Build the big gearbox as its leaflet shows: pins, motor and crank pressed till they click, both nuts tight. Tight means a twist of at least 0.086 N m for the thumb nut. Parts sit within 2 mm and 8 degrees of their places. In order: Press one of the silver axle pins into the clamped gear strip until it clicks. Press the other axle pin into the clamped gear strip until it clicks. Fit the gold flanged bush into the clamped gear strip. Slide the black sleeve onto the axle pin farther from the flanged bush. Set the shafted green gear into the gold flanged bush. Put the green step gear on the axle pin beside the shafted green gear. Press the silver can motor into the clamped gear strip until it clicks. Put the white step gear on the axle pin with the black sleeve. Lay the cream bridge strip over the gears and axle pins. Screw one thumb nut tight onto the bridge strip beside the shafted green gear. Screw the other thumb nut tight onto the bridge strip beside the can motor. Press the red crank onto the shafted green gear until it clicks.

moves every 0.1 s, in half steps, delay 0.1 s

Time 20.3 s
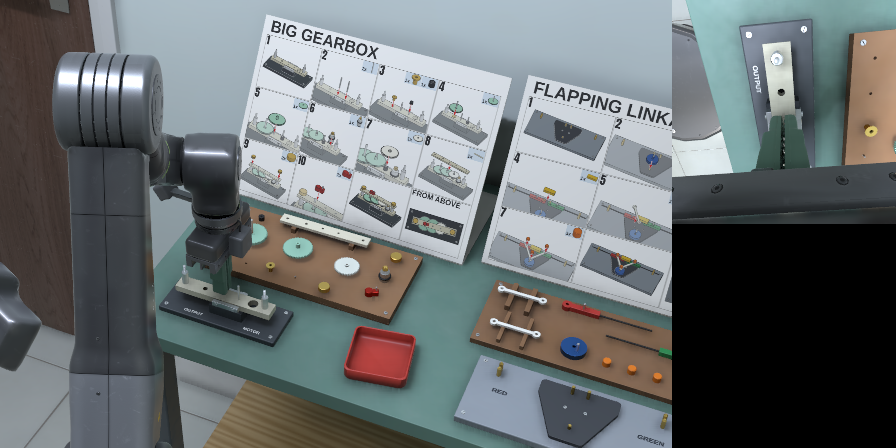C541 R464790549500600501539499592002e446665486

R500498497
R500496497
hold
hold
R500496497500500500513
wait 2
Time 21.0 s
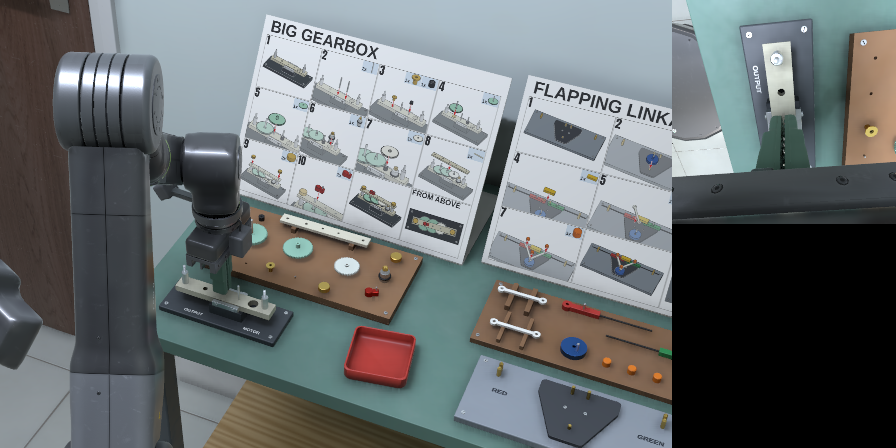C541 R464790549500600500540500592002e446665486

hold
hold
hold
R500478500
R503454503
R516436515
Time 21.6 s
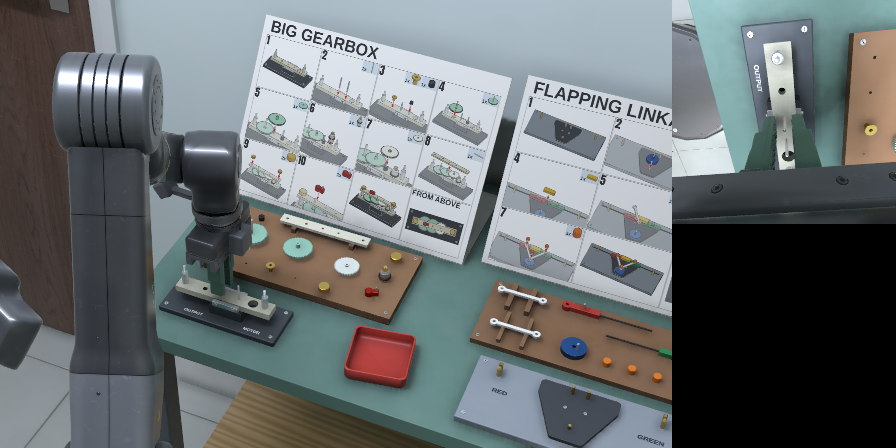C541 R464786549500600500540500592015e446663483

R534432534500500500512
R552456556
R561490570
R558530567
R547556552
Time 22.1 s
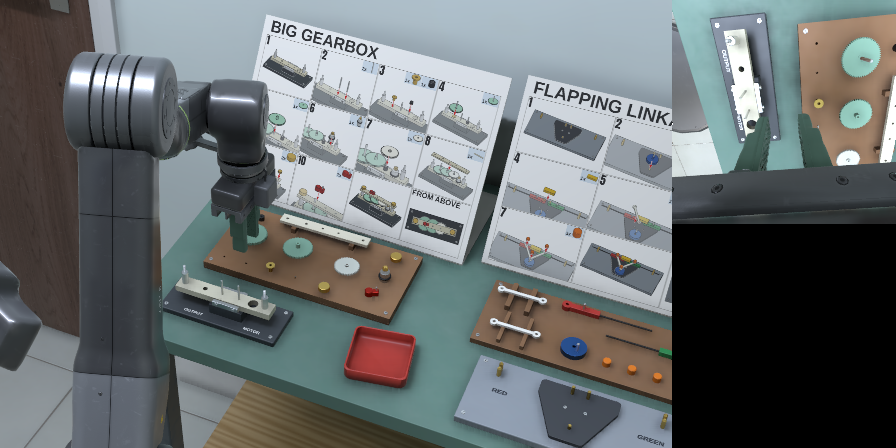C541 R476776563500600500540500592027e451668491

R527560527
R507550507
R499528499
hold
hold
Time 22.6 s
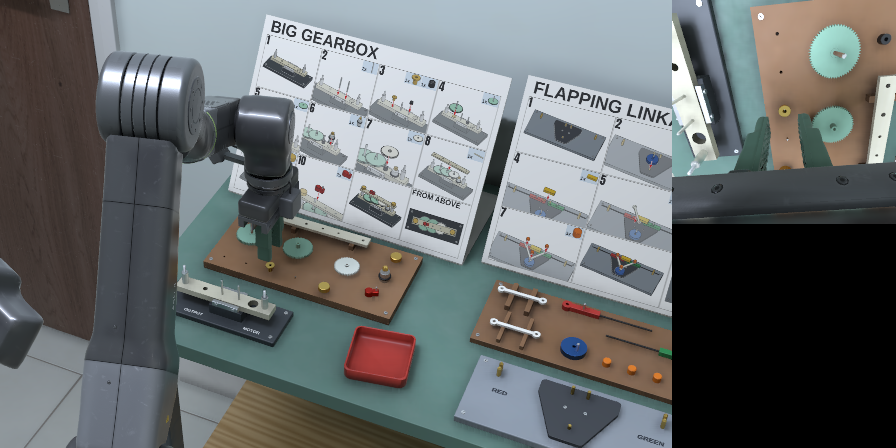C541 R481789568500600500539500592027e454673499

hold
hold
R499520499
R499538499
R500534500
R500518500
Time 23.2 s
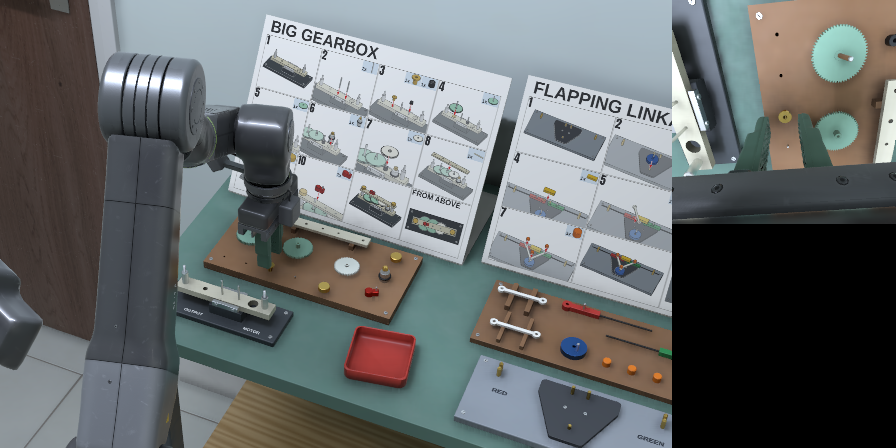C541 R480794568500600500539500592027e454676503

R500510497
hold
hold
R499498499500500500474
hold
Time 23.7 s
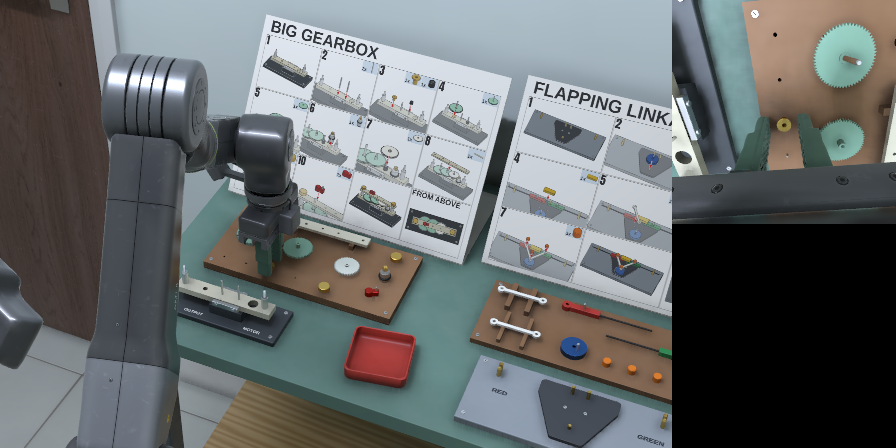C541 R480796568500600500539500592027e454676503

hold
hold
hold
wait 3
R497478494
R488458489
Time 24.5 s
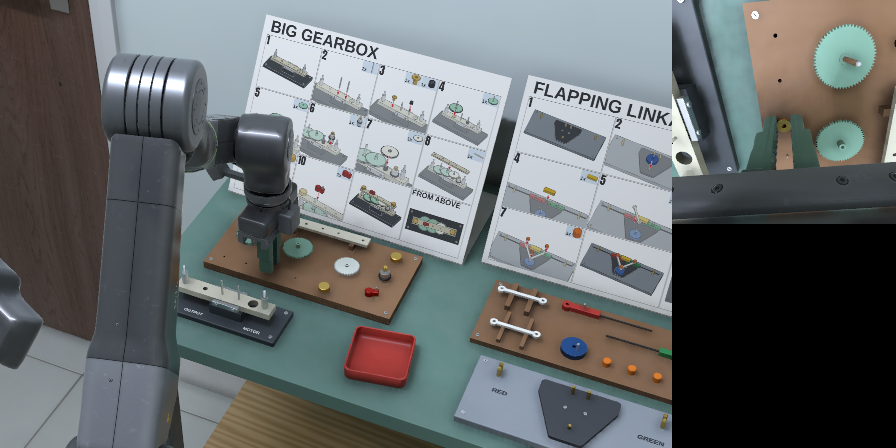C541 R480796568500600500539500592013e454675502

R461454469
R433462449
R417476440
R417492440
R436508454
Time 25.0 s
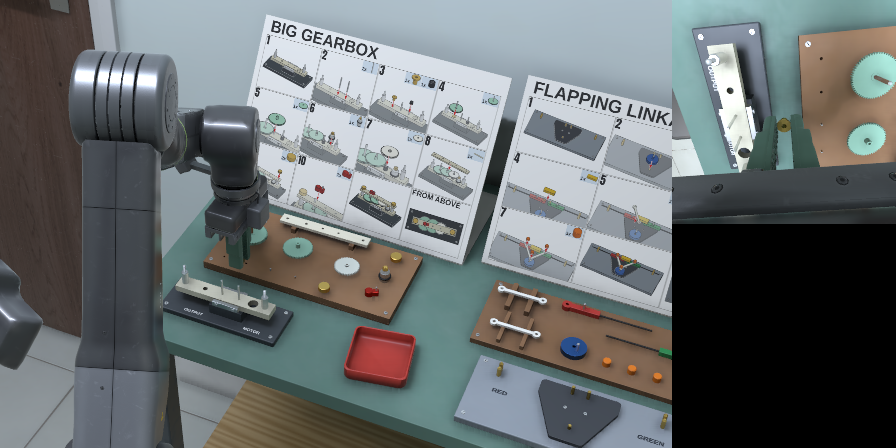C541 R465786557500600500539500592013e445666488

R461516469
R481510485
R494502495
hold
hold
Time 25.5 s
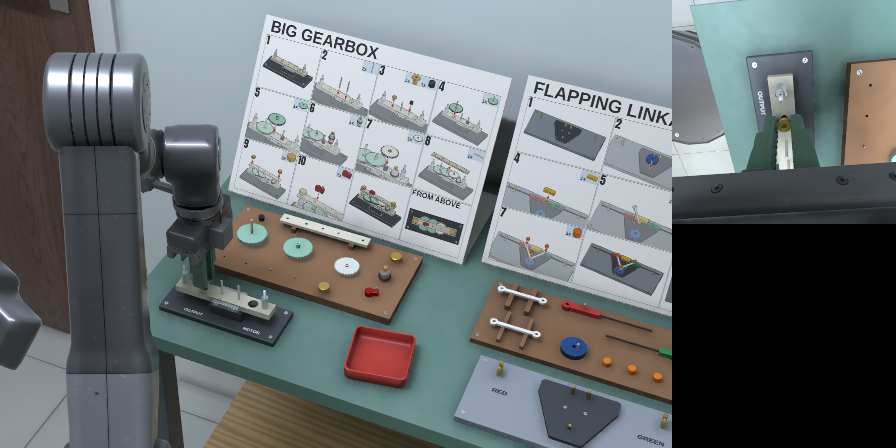C541 R457789552500600500539500592013e443665487

hold
R501502499
R501506499
R500508497
R500506497
hold
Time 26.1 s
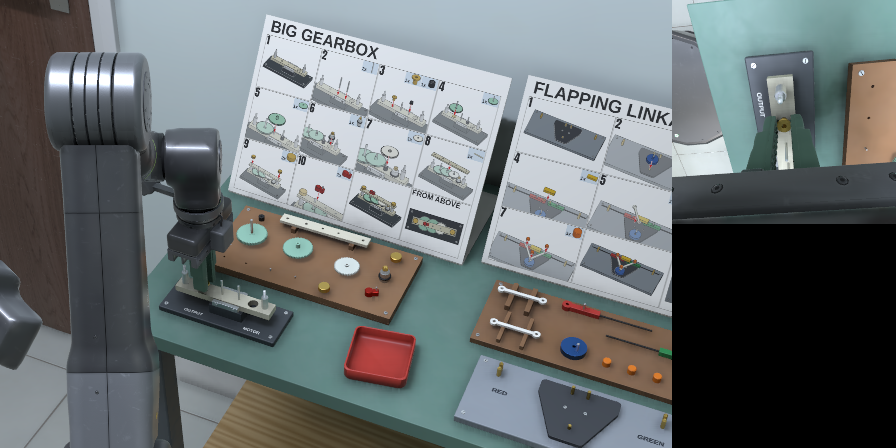C541 R457790552500600500539500592013e443666488

hold
R499502499
R499500499
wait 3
R500500497
hold
R501500499
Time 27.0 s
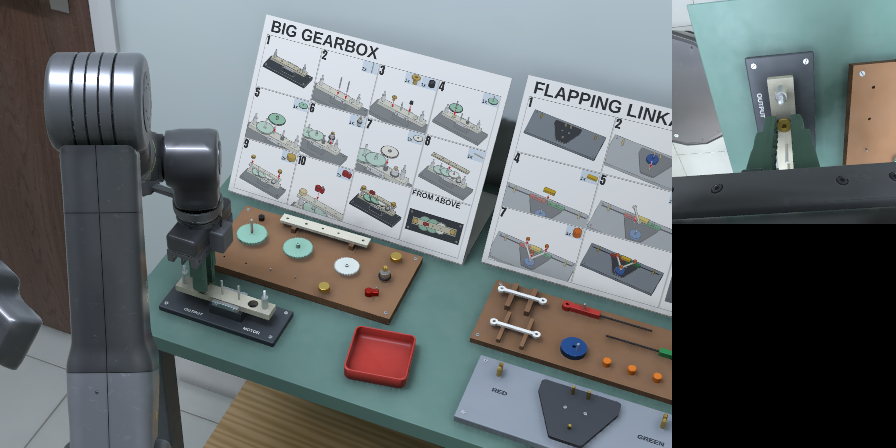C541 R457790552500600500539500592013e443666488

hold
hold
R500504497
R500508497
R501508499
R501506499
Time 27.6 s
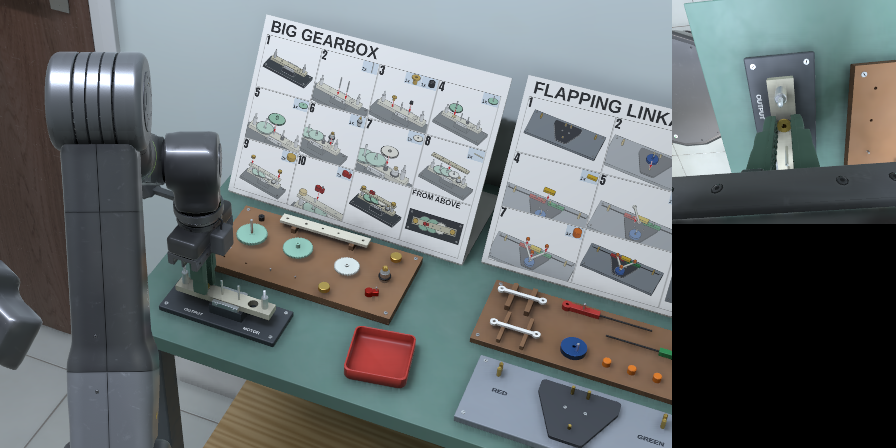C541 R457792552500600500539500592013e443666489

hold
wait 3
R500500497500500500510
hold
hold
R500500500
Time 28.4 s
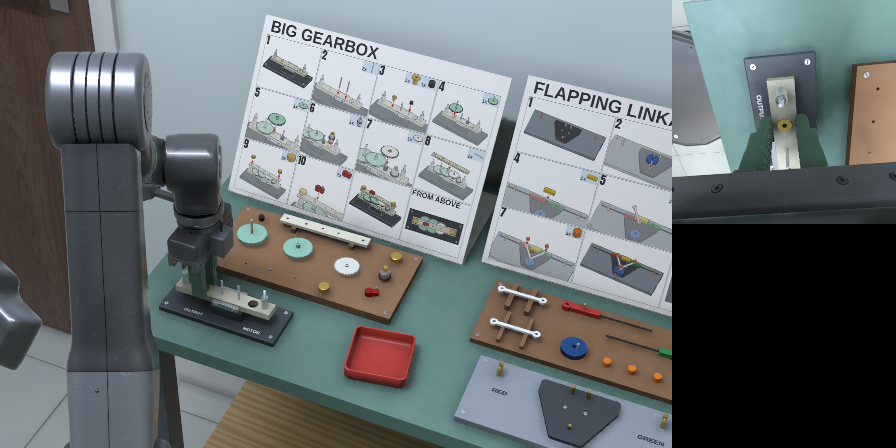C541 R457792552500600500539500592022e443666489

hold
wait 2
R501478501
R503458508
R519456539500496500500
R533466574500490500500
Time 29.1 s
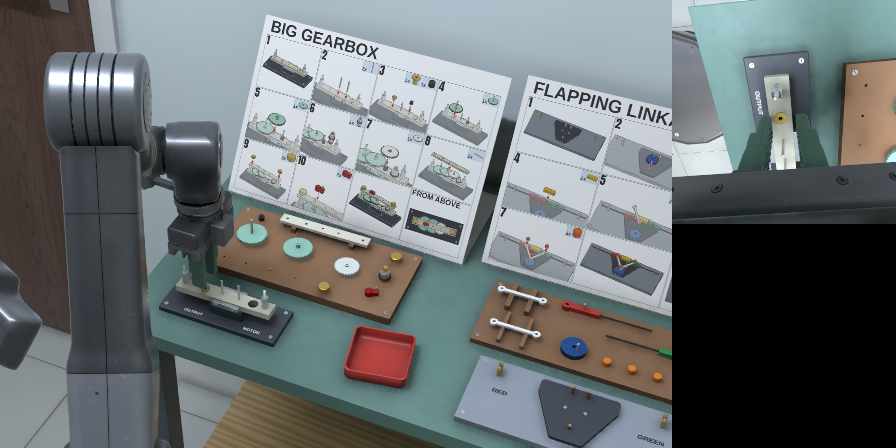C541 R459786556500600500538500592023e444666488

R539482593500488500500
R539492599500490500500
R541500597500490500500
R541504597501490499500
R539512596503490500500
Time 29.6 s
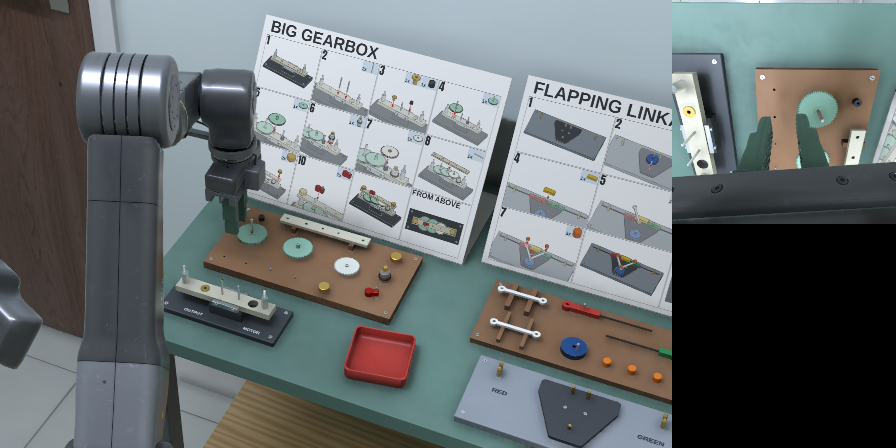C541 R468784580500600499529501596023e448675502

R538518589503490500500
R528526564500492500500
R516530536
R506518514
R503504503503500500500
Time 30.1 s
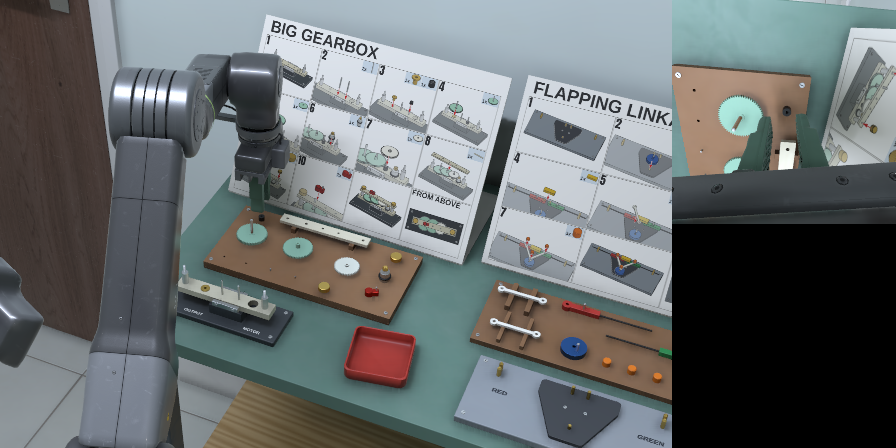C541 R476790599500600499523501597023e452691519

hold
hold
hold
R499518499
R499536499
